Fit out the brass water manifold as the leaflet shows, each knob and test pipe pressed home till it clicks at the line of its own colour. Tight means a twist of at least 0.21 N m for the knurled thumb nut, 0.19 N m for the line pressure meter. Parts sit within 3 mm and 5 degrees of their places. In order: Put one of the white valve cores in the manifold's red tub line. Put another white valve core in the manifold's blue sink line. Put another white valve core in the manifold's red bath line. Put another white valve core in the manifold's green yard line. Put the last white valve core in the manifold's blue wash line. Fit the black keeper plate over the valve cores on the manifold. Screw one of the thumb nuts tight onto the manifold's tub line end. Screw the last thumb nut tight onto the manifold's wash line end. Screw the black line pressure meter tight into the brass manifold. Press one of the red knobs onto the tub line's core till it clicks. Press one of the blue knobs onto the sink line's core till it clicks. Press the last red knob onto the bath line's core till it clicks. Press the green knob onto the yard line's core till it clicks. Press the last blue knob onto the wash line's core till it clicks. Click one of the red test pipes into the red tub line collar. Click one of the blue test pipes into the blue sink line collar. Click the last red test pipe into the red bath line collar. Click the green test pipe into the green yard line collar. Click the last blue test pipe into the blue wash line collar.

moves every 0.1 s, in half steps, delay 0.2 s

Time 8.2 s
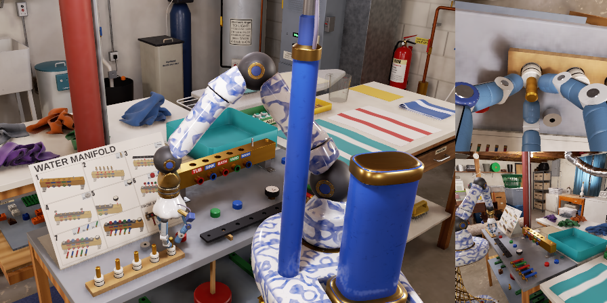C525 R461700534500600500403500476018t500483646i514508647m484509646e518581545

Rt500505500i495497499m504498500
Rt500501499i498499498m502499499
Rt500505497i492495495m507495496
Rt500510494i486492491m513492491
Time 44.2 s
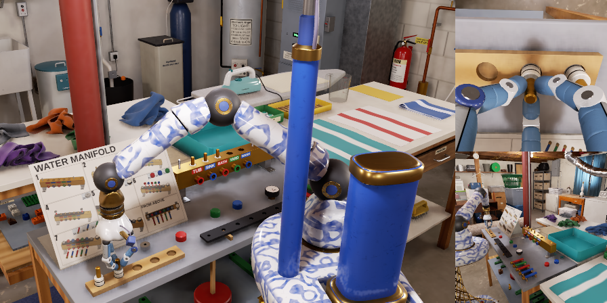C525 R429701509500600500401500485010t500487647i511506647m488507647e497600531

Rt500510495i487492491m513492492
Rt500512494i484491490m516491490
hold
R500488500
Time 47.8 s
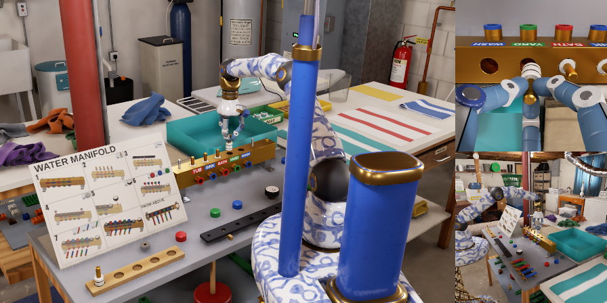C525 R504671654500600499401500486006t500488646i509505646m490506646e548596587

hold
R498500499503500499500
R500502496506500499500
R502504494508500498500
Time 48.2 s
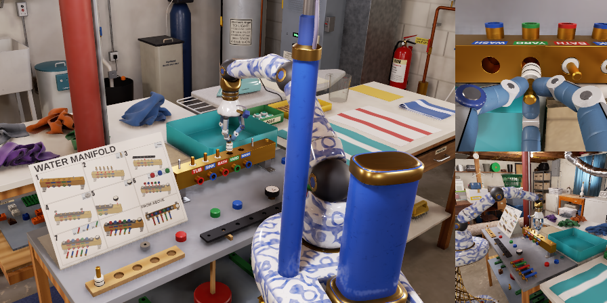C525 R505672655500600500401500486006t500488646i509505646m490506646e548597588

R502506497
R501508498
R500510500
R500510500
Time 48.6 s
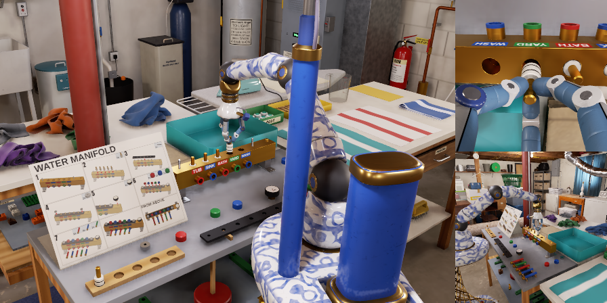C525 R505673655501600504401502486006t500488646i509505646m490506646e548594586

R500512500
R500512500
R500512500
R500512500
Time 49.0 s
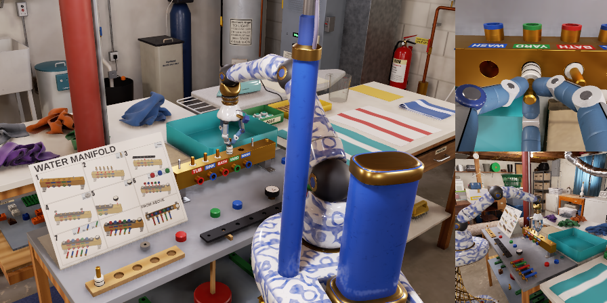C525 R505675655501600504401502486006t500488646i509505646m490506646e548594586

R500512500
R500510500
R500510500
R500510500
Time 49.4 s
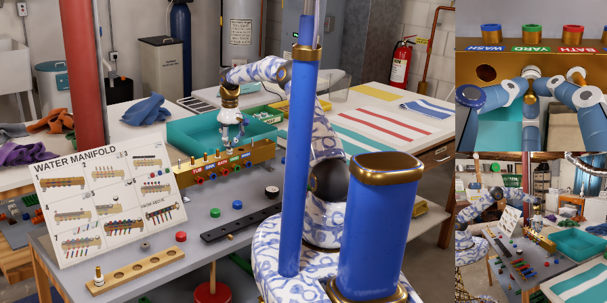C525 R505678655501600504401502486006t500488646i509505646m490506646e548595587

R500510500
R500510500
R500510500
R500510500
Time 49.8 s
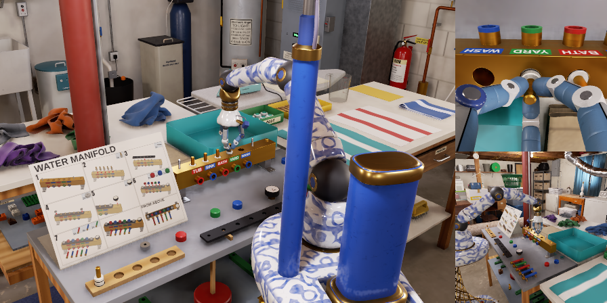C525 R505680655501600504401502486006t500488646i509505646m490506646e548596587

R500508500
R500506500
hold
hold
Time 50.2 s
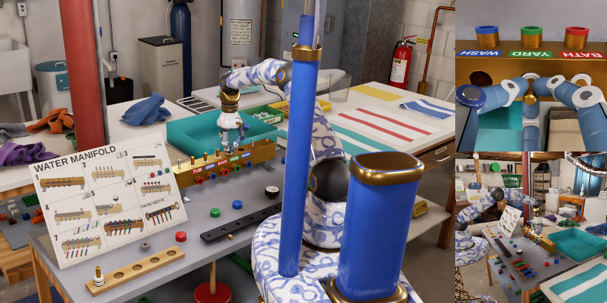C525 R505682655501600504401502486006t500488646i509505646m490506646e547597588

R500502500t500507496i492495496m509494495
Rt500501499i499499499m502499499
Rt500499500i501500500m499500500
Rt500499500i501501500m499501500
Rt500498500i502501500m498501500
Rt500498500i502501500m498501500
Rt500492500i507504500m494504500
Rt500492500i508505500m493504500
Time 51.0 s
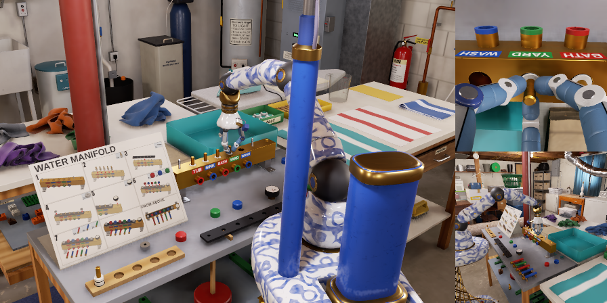C525 R504683655501600504401502486011t500486646i511506646m488507646e547597588

hold
Ri504502501
R500492500i502501501
R500476500
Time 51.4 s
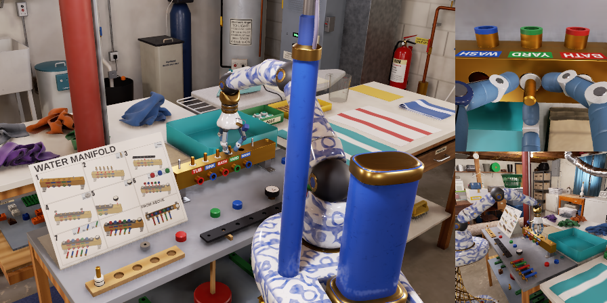C525 R504683655501600504401502486027t500478646i518511646m481511646e547597588

R497462491
R488456471
R475458446e503462469
R462464419e499452457
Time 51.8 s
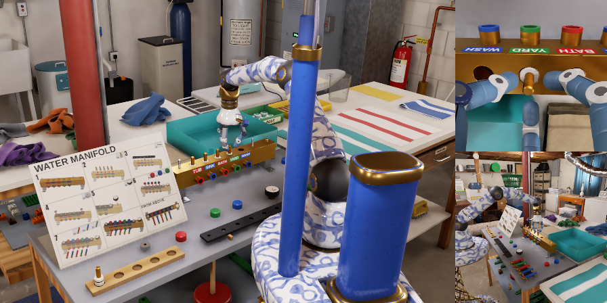C525 R504677654501600504401502486029t500477646i520511647m480511646e548595587

R451470399498500499500e493448448
R443472385e487450442
R441476381e487456442
R440482378
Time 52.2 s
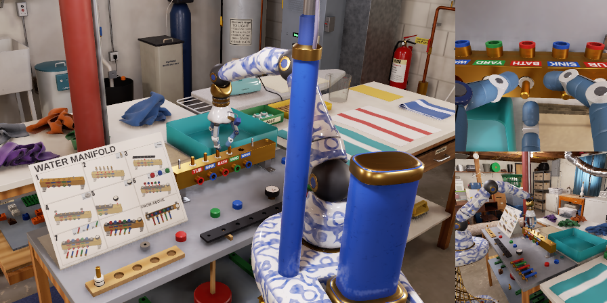C525 R495670636501600504401502486029t500477646i520511647m480511646e547585577

R439488377
R438494379
R435500380497500501500
R436510381496500500500
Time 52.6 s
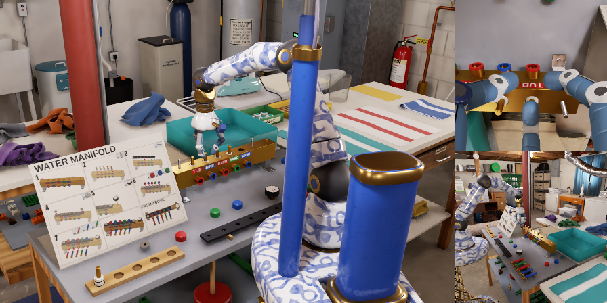C525 R482667610501600504401502486029t500477646i520511647m480511646e544577565

R435518382
R434524384
R434528384497498501500
R435532387
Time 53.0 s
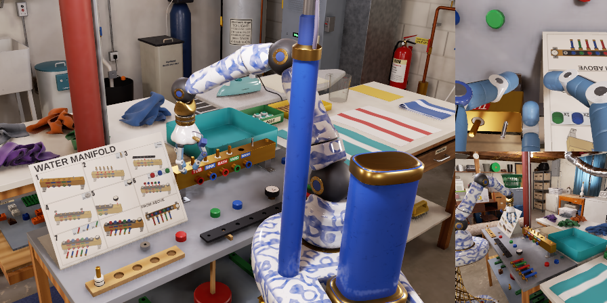C525 R468670585502600503401502486029t500477646i520511647m480511646e538575557

R434534388
R434532388
R435530387498500503500
R433530386
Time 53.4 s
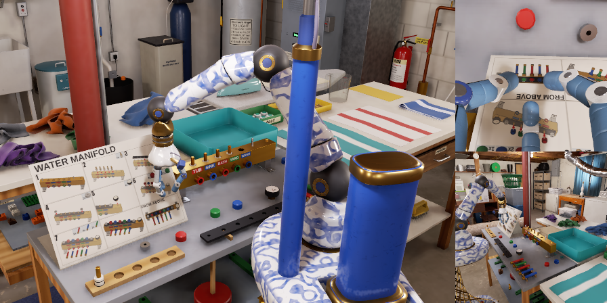C525 R456676564502600502401502486029t500477646i520511647m480511646e527578553

R433528386
R433526386497498501500
R436524390
R438522393
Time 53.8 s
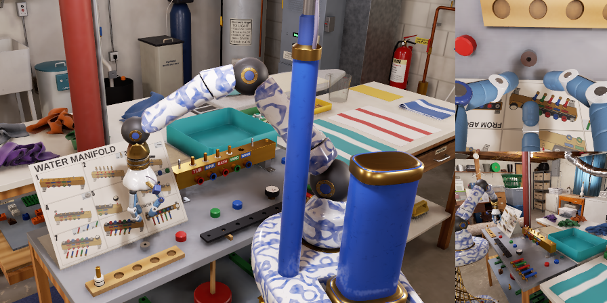C525 R440683537501600501401501486029t500477646i520511647m480511646e514584545

R442518401
R449516410
R454514423
R461512435
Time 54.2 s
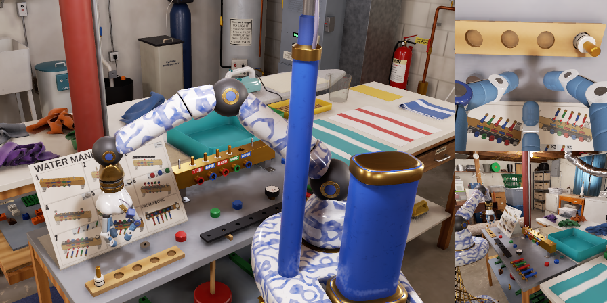C525 R427687515502600500401502485029t500477646i520511647m480511646e501595535

R470512450
R481516466
R489516484
R495510492
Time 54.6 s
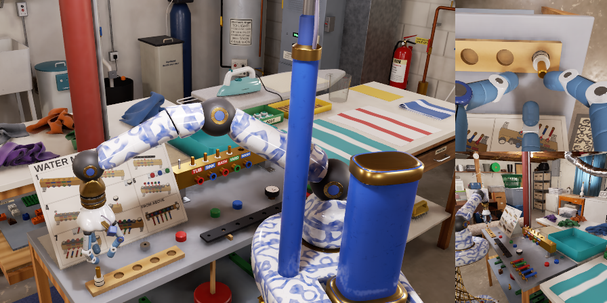C525 R420690503502600500401502485029t500477646i520511647m480511646e494604525

R498502499499500502500
hold
hold
hold
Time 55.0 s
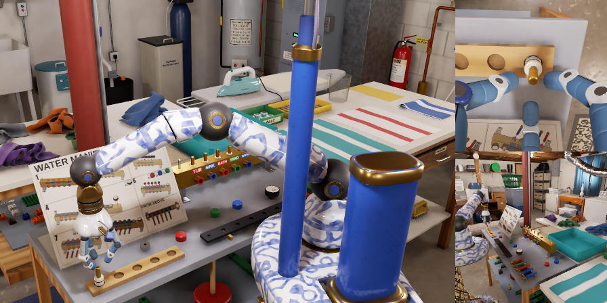C525 R418692501501600500401501485029t500477646i520511647m480511646e493607524

R498510499
R496524500
R496532500499500502500
R498532499
R500526500
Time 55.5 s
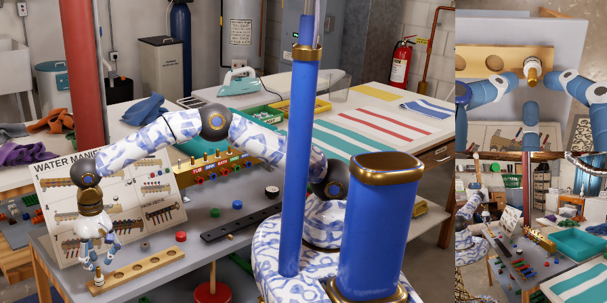C525 R418694501501600500401501485029t500477646i520511647m480511646e492608524

R500520500
R500512500
hold
hold
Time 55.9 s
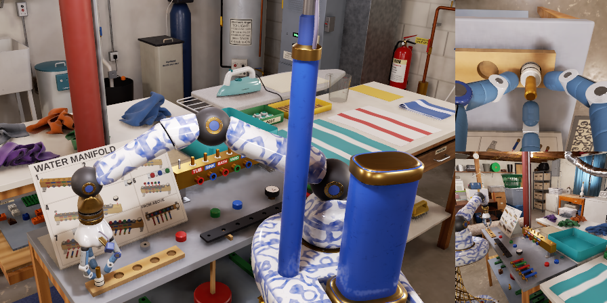C525 R418700501500600500401500485029t500477646i520511647m480511646e491610524

hold
Rt500504501i495497500m504498501
hold
Rt500505500i495497500m504498500
Rt500506500i495497500m505497500
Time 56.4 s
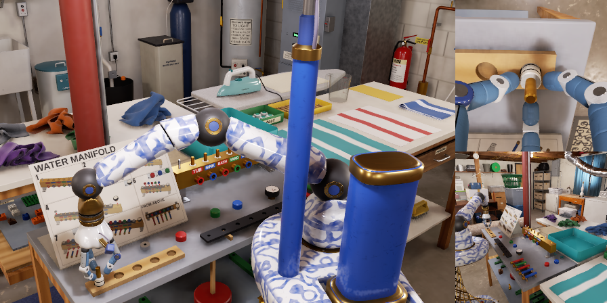C525 R418701501500600500401500485025t500479647i518510647m482510647e491611524

Rt500506500i495497500m505497500
Rt500505500i495497500m505497500
Rt500506500i495497500m506497500
Rt500506499i495497499m506497499
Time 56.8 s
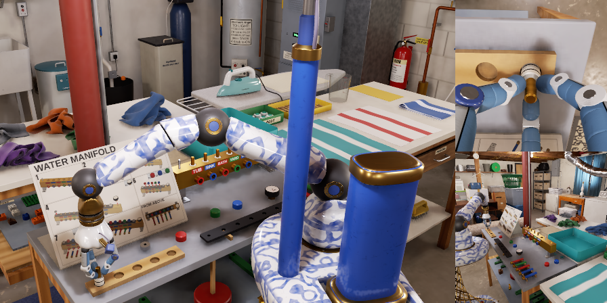C525 R418701501500600500401500485012t500486647i512507647m487507647e491611524

Rt500503498i495497497m505497497
Rt500508495i489493492m511493492
Rt500512492i483490488m516490488
Rt500513493m517491489
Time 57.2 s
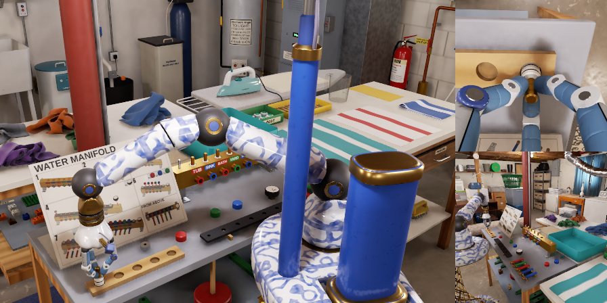C525 R418701501500600500401500485008t500488647i510506647m489506648e491610524

R502490501m516491490
R500472500
R507462512
R520460532
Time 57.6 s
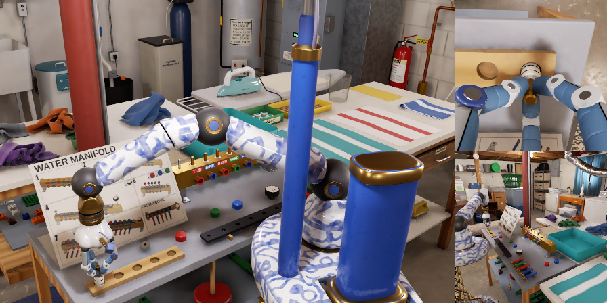C525 R418700501500600500401500485006t500489646i509505646m490506646e491610524

R538466560
R552468581
R563470598
R569468607
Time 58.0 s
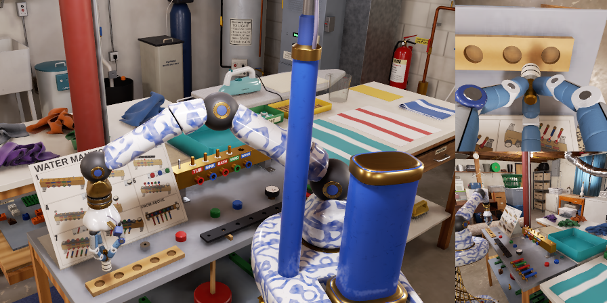C525 R422693507499600500401499485006t500489646i509505646m490506646e495602529

R574468610e568442560
R577468609e571448555
R577468609e572452547
R577468609e572456539
